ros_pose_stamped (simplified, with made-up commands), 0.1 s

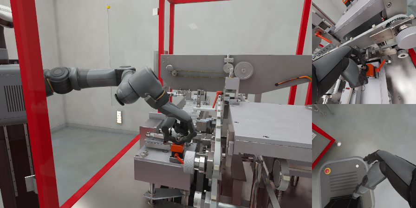R 128 -178 481, -32 65 -69, 65 -38 -65, 96, tips 17 -13 122, 29 106 124, 6 107 125, -18 107 121. L 595 518 1095, 0 0 -100, -32 -95 0, 7, tips 15 -30 107, 25 -62 109, 6 -45 64, -13 -42 57. Camera 1084 181 1356, -86 45 -23, 46 89 1
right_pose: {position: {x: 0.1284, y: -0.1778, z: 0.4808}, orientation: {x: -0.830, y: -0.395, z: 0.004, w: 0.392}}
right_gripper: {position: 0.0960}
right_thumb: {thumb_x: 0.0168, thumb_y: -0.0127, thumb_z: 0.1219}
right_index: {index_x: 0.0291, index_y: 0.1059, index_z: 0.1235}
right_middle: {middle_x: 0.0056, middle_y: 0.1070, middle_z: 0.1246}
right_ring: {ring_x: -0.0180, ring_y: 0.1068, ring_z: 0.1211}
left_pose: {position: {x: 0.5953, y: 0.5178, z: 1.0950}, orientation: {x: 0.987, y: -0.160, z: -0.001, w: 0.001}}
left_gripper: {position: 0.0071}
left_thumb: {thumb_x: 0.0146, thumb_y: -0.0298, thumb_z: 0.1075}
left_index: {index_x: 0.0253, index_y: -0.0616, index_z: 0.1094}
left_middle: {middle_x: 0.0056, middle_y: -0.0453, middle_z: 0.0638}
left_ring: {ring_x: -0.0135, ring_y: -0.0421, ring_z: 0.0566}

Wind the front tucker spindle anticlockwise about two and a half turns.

right_pose: {position: {x: 0.1287, y: -0.1776, z: 0.4809}, orientation: {x: -0.831, y: -0.395, z: 0.004, w: 0.393}}
left_pose: {position: {x: 0.5950, y: 0.5157, z: 1.0928}, orientation: {x: 0.999, y: 0.048, z: -0.005, w: -0.001}}
left_gripper: {position: 0.0000}
left_thumb: {thumb_x: 0.0213, thumb_y: -0.0490, thumb_z: 0.0975}
left_index: {index_x: 0.0233, index_y: -0.0422, index_z: 0.0967}
left_middle: {middle_x: 0.0056, middle_y: -0.0454, middle_z: 0.0637}
left_ring: {ring_x: -0.0133, ring_y: -0.0413, ring_z: 0.0570}
